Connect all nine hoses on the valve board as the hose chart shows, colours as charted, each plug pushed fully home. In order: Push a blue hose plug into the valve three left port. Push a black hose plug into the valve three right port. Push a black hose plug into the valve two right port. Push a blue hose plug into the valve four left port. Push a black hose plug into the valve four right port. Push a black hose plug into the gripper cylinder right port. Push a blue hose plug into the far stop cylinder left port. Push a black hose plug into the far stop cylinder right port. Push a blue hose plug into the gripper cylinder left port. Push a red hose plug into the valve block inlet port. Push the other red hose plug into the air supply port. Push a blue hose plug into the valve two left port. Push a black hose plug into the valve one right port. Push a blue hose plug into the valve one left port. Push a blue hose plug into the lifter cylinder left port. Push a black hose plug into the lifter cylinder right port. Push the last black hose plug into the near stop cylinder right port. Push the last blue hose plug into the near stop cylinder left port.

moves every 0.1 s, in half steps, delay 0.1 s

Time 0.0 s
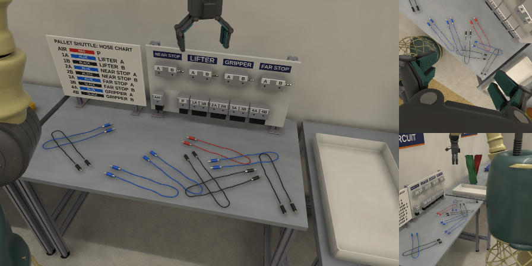C540 R503582446500600501597500525112e435456375

hold
B500500498
B500500491
B500500482
B500500474
R502500496 B500500466
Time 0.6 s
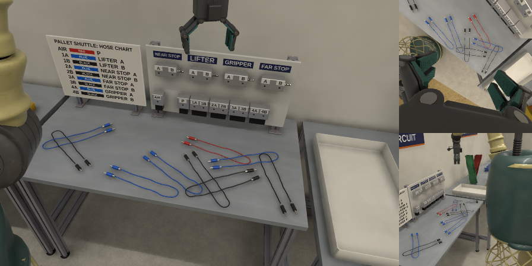C540 R510582439500600500598500520112e438456372

B500500457
R500498497 B500500450
B500500443
B500500437
R500500497 B500500432
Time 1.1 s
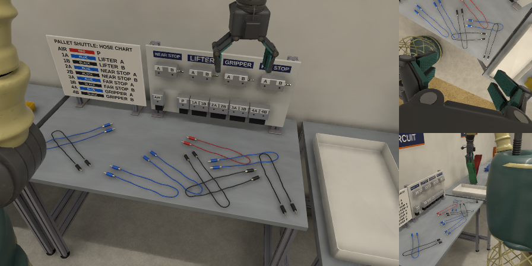C540 R533582408500600500600500500112e450456356

B500500428
B500500424
R499498499 B500500421
B500500419
R499498499 B500500419
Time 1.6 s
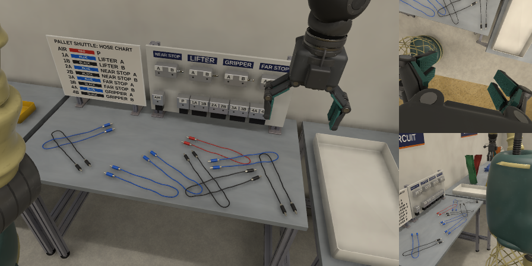C540 R555582355500600500596500471112e460456329

B500500420
B500500420
B500500422
B500500426
B500500430
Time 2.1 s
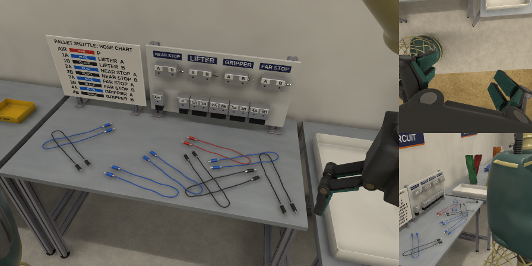C540 R560582297500600501583500444112e462456301

B500500435
B500500440
R498498504 B500500446
B500500454
B500500462
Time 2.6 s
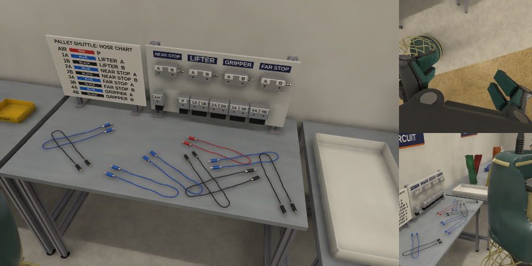C540 R553582255500600501569500427112e457456280

R500500503 B500500469
B500500478
R500500503 B500500487
R500498506 B501500496
R500498506 B510500511
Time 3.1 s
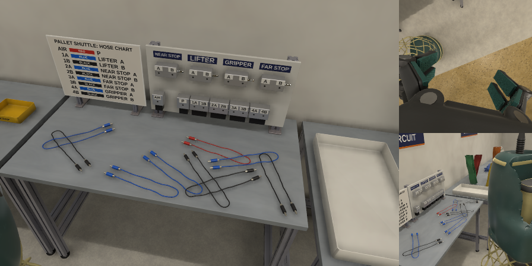C540 R548582242501600501563500423112e455456274

B524501530
R509502513 B537502546
B546502555
R504502513 B549503557
B546502555
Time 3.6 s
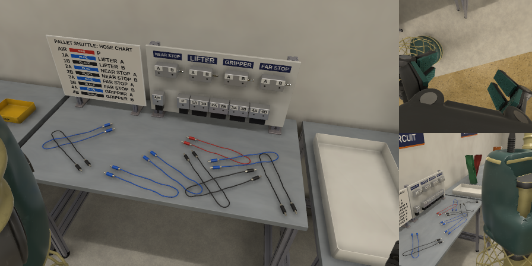C540 R573583291500600500576500435112e475456305

B537502542
R493494493 B523501527
R495496491
R492496486
hold
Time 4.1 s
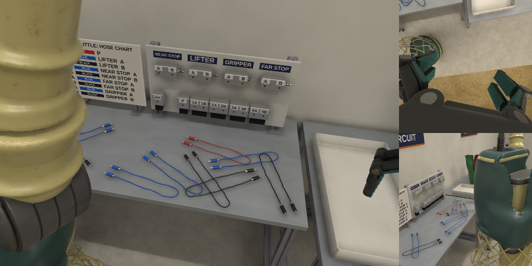C540 R580582314500600500581500441112e482456321

hold
R502502509
hold
hold
hold
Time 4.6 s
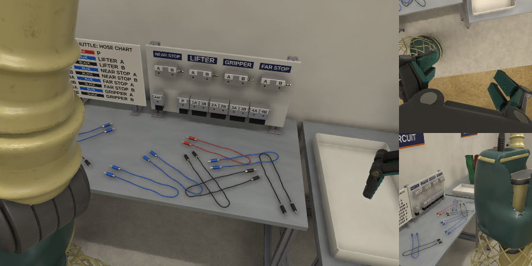C540 R581582314500600500581500441112e483456321

R499498501
hold
R500502503
R499512499e500512500
R497526497e499528499
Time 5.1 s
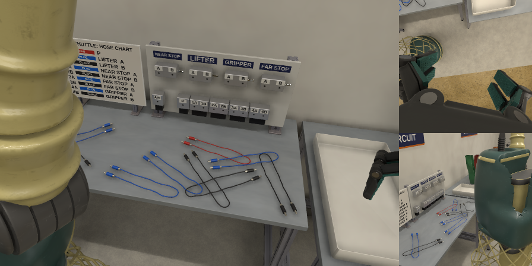C540 R580583314500600500581500441112e483457321

R499540501e500540500
R500550503e506544500
R500550500e506544500
R499544499e501542499
R497540500e500540500
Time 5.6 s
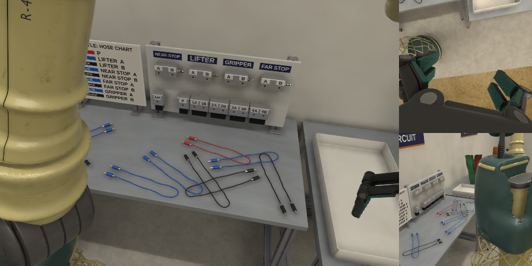C540 R581596314500600500581500441112e483469321

R499536501e499540499
R499538501e500540500
R499538501e500540500
R500532500e496538501
R500518500e492530500
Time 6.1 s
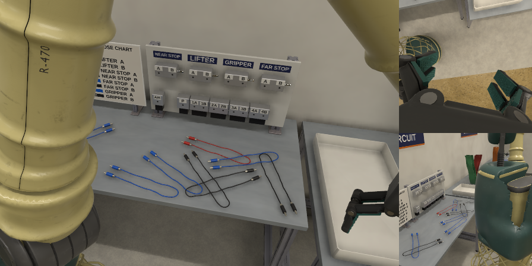C540 R580607314500600500581500441112e483480321

hold
hold
hold
hold
hold
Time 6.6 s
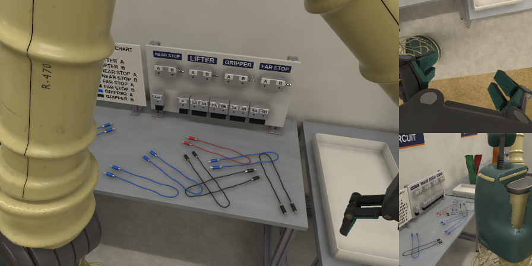C540 R580607314500600500581500441112e482481320

R492504515500494500460e499500523
R484512533500484500460e497502547
R476522560500474500460e493506572
R470532579500466500460e489510592
R463538596501458499460e483516608
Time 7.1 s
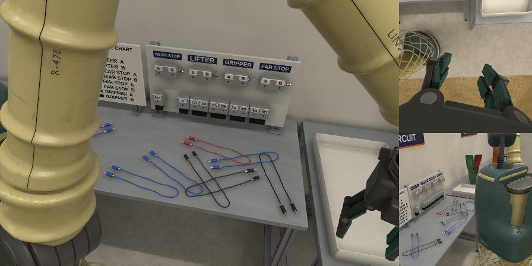C540 R576612326500600500590500457056e481482336

R457544610503452500500e480516594
R455546617503448500500e485510552
R455546614503446500500e492502518
R455548614503448500500e501502507
R455548617503448500500e507504507
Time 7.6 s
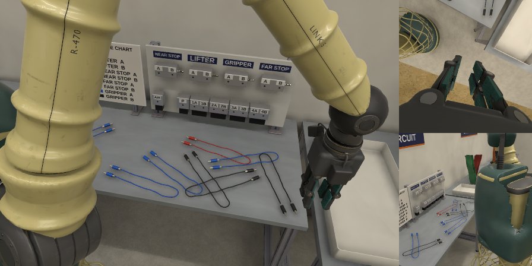C540 R564625357500600501600500504029e478485351

R457546618503448500500e514508512
R455544617504448502500e519510515
R455546617504448502500
R455546617504446502500
R457546618504446502500
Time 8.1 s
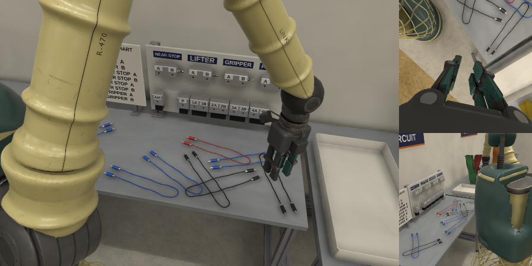C540 R552639389498600501585501552029e482489358

R457546618504448502500e527526538
R457546618504448502500e523530546
R457544618503448500500
R458544617503448500500e536534540
R457546616504448502500e541540541
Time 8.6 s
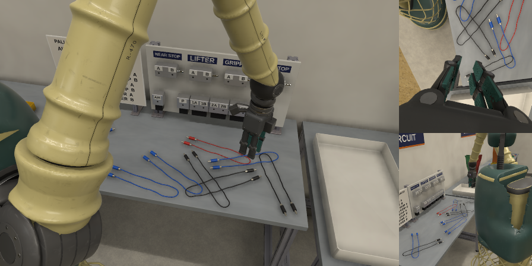C540 R540652421497600500550501587029e489498372

R458546617504448502500e532544552
R457546618504448502500e524550559
R457544618504448502500
R460544613503450500500
R464546603503454500500
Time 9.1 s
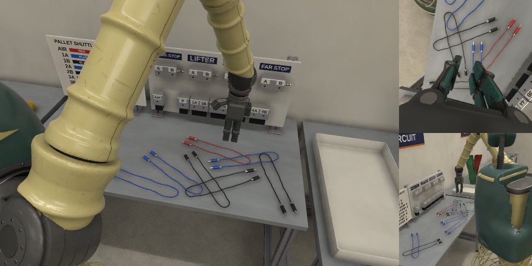C540 R529665452495600499503501600029e495513389

R468548589503460500500
R474556572503468500500e512558551
R481564556503476500500e512558549
R492556532503486500500e513546535
R499540514
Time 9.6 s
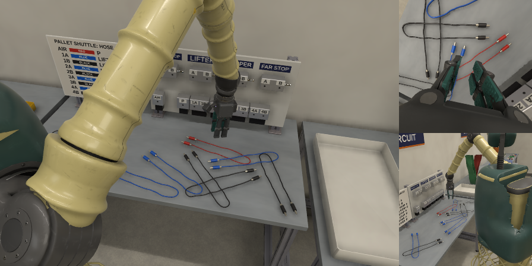C540 R522681470495600498475501597029e498528403

R501518504
hold
R500498500500500500500
hold
R500500500
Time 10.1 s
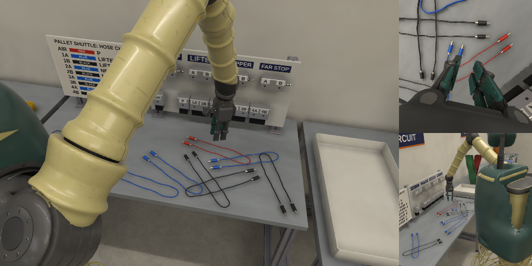C540 R522684470495600498475500597029e499530404

hold
hold
R503518497
R507540490
R513566485500502500500
R514580482
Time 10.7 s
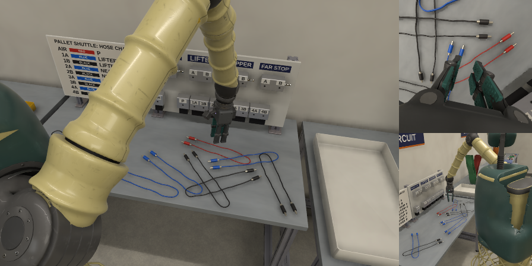C540 R523689469495600498475500597029e502535406

R509570486
R506546492
R503520494501502499500
R501504499
hold
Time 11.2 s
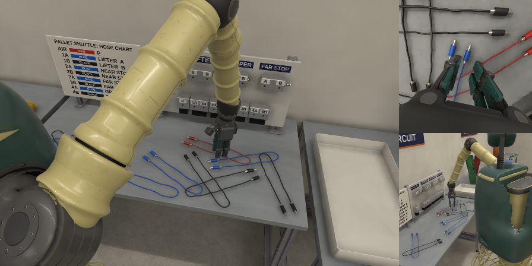C540 R526703466495600499477500597029e506543409

hold
hold
R499512499e495510510
R500524497
R501536499500502500500
R501538501500504500500
